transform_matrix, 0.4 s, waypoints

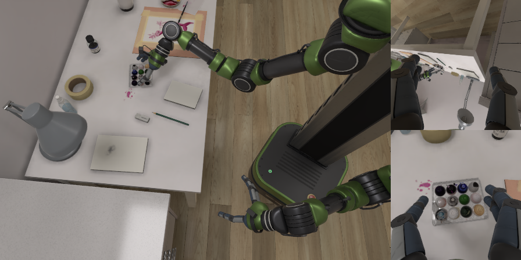R 295 -876 59, 39 -58 -71, -79 -61 6, 108, tips 0 -63 146, 12 62 147, -12 62 147. L 524 -242 87, -20 -75 -63, 96 -3 -27, 126, tips 0 75 145, 12 -74 147, -12 -74 147. Camera 708 -269 982, -32 -24 -92, -59 81 -1
right matrix: 0.466 -0.793 0.392 0.295 -0.544 -0.606 -0.580 -0.876 0.698 0.057 -0.714 0.059; gripper: 0.108; thumb: 0.000 -0.063 0.146; index: 0.012 0.062 0.147; middle: -0.012 0.062 0.147
left matrix: -0.179 0.964 -0.199 0.524 0.663 -0.032 -0.748 -0.242 -0.727 -0.266 -0.633 0.087; gripper: 0.126; thumb: 0.000 0.075 0.145; index: 0.012 -0.074 0.147; middle: -0.012 -0.074 0.147

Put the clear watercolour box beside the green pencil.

right matrix: 0.496 -0.758 0.423 0.295 -0.512 -0.649 -0.563 -0.881 0.702 0.062 -0.710 0.057; gripper: 0.126; thumb: 0.000 -0.080 0.142; index: 0.012 0.080 0.144; middle: -0.012 0.080 0.144
left matrix: -0.179 0.964 -0.199 0.524 0.662 -0.032 -0.748 -0.242 -0.727 -0.266 -0.633 0.086
